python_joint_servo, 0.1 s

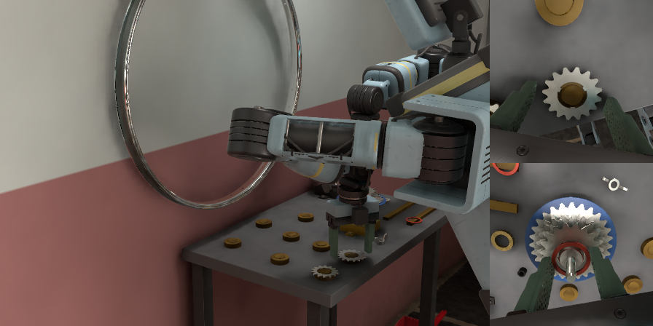R joints 136 34 -105 123 97 -78 64, 410 -115 136, 1 0 -100, -38 92 0, 42. L joints 125 23 -114 130 -103 71 -104, 330 76 27, 0 0 -100, -53 -85 0, 78. Torso joints 344. Base. Camera -356 1330 620, 60 -76 -26, -79 -62 -1
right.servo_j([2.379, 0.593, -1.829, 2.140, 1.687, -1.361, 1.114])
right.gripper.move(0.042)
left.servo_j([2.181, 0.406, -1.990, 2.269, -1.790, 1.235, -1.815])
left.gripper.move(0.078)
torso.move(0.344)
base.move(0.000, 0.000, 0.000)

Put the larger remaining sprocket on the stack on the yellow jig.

right.servo_j([2.364, 0.597, -1.837, 2.148, 1.659, -1.345, 1.123])
right.gripper.move(0.029)
left.servo_j([2.169, 0.403, -1.998, 2.265, -1.812, 1.230, -1.805])
